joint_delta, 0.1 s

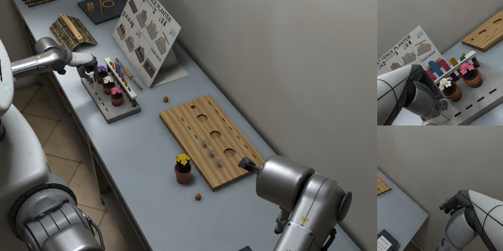R joints -1 101 23 105 -85 73 -160, 496 -458 515, 0 0 -100, 100 0 0, 104, tips 9 -10 133, 25 112 135, 7 113 135, -11 113 131. L joints -5 57 -3 97 58 -40 -2, 546 589 105, 15 -1 -99, -98 12 -15, 0, tips 18 -45 133, 18 -57 135, 7 -48 67, -11 -46 60. Torso joints 893. Base. Camera -15 -723 1327, 43 53 -73, 79 -61 2

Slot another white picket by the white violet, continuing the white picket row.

R500499501500500501500500 L493491504498499518493501t504462478i509542471m500500500r500500500 B500500500
